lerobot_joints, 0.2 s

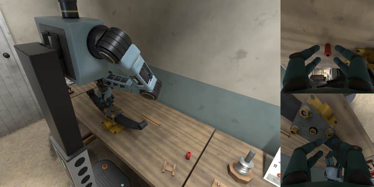R joints 39 14 -104 117 -159 86 154, 200 56 176, 18 17 -97, -70 71 0, 23, tips 18 -20 131, 19 19 130, -19 19 131, -19 -19 131. L joints 65 41 -125 94 -99 48 -24, 284 210 69, -29 -5 -96, 17 -99 0, 36, tips 19 26 131, 19 -26 131, -19 -26 131, -19 25 131. Torso joints 930. Base. Camera -245 -627 740, 64 56 -52, 66 -75 2
{"right_j1.pos": 39.2, "right_j2.pos": 14.4, "right_j3.pos": -104.0, "right_j4.pos": 116.7, "right_j5.pos": -158.6, "right_j6.pos": 85.7, "right_j7.pos": 153.7, "right_grip.pos": 20, "right_thumb_x.pos": 18.1, "right_thumb_y.pos": -19.6, "right_thumb_z.pos": 130.9, "right_index_x.pos": 18.6, "right_index_y.pos": 19.5, "right_index_z.pos": 130.5, "right_middle_x.pos": -18.6, "right_middle_y.pos": 18.9, "right_middle_z.pos": 131.0, "right_ring_x.pos": -18.6, "right_ring_y.pos": -19.1, "right_ring_z.pos": 131.0, "left_j1.pos": 65.4, "left_j2.pos": 41.5, "left_j3.pos": -125.3, "left_j4.pos": 93.7, "left_j5.pos": -98.5, "left_j6.pos": 48.0, "left_j7.pos": -24.0, "left_grip.pos": 32, "left_thumb_x.pos": 18.6, "left_thumb_y.pos": 26.2, "left_thumb_z.pos": 131.4, "left_index_x.pos": 18.6, "left_index_y.pos": -26.1, "left_index_z.pos": 130.8, "left_middle_x.pos": -18.6, "left_middle_y.pos": -25.6, "left_middle_z.pos": 130.9, "left_ring_x.pos": -18.6, "left_ring_y.pos": 25.4, "left_ring_z.pos": 130.6, "t1.pos": 930.3, "forward.pos": 0.0, "left.pos": 0.0, "turn_left.pos": 0.0}

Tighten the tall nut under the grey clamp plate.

{"right_j1.pos": 43.4, "right_j2.pos": 15.7, "right_j3.pos": -105.2, "right_j4.pos": 117.4, "right_j5.pos": -153.8, "right_j6.pos": 80.9, "right_j7.pos": 142.2, "right_grip.pos": 20, "right_thumb_x.pos": 18.2, "right_thumb_y.pos": -19.5, "right_thumb_z.pos": 130.9, "right_index_x.pos": 18.6, "right_index_y.pos": 19.5, "right_index_z.pos": 131.5, "right_middle_x.pos": -18.6, "right_middle_y.pos": 18.7, "right_middle_z.pos": 131.0, "right_ring_x.pos": -18.6, "right_ring_y.pos": -19.3, "right_ring_z.pos": 131.0, "left_j1.pos": 65.5, "left_j2.pos": 41.5, "left_j3.pos": -125.3, "left_j4.pos": 93.7, "left_j5.pos": -98.6, "left_j6.pos": 48.0, "left_j7.pos": -24.0, "left_grip.pos": 32, "left_thumb_x.pos": 18.6, "left_thumb_y.pos": 26.1, "left_thumb_z.pos": 131.4, "left_index_x.pos": 18.6, "left_index_y.pos": -26.3, "left_index_z.pos": 130.6, "left_middle_x.pos": -18.6, "left_middle_y.pos": -25.7, "left_middle_z.pos": 131.3, "left_ring_x.pos": -18.6, "left_ring_y.pos": 25.0, "left_ring_z.pos": 130.3, "t1.pos": 930.3, "forward.pos": 0.1, "left.pos": 0.1, "turn_left.pos": 0.0}
